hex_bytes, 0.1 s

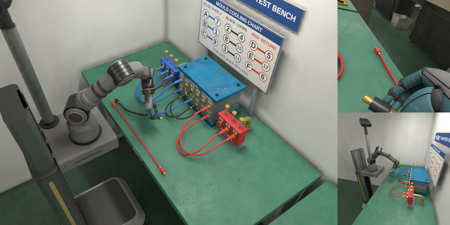R -72 1092 1030, 36 93 -11, -34 2 -94, 11, tips 14 28 104, 20 53 105, 5 51 105. Base. Camera 1190, 0 72 69, 100 0 0

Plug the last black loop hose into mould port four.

90286C82E8807F1766FFF800800800800800800800800800800800800
